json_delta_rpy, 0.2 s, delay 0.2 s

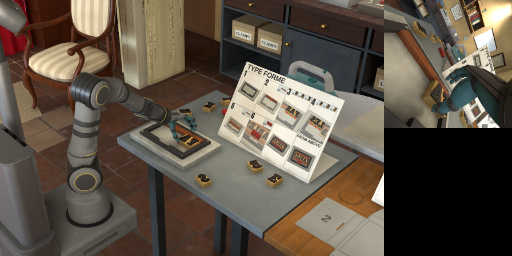R 505 26 64, 24 -30 -92, 97 -1 25, 62, tips 13 2 105, 18 77 106, 3 77 106. Base. Camera -529 -1072 1044, 59 61 -53, 72 -70 0

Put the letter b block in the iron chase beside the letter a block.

{"arm": {"position": {"x": 22.7, "y": -24.1, "z": 7.8}, "rotation": {"roll": 3.8, "pitch": -3.7, "yaw": -8.6}, "grip": 0.78}}
